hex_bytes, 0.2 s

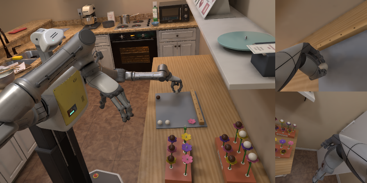R -123 428 578, 0 100 0, 81 0 -59, 104, tips 9 -10 133, 25 112 135, 7 113 135, -11 113 131. L 225 923 1434, 0 100 0, -98 0 -21, 19, tips 15 -31 134, 25 -67 135, 7 -67 135, -10 -45 63. Base. Camera 1776, -6 53 85, 99 11 0

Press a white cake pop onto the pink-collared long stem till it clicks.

80080080080080080000080080080080080080080080080080080080095686B70380080185EF6F8008008008008008008008008007F97F97F4800800800
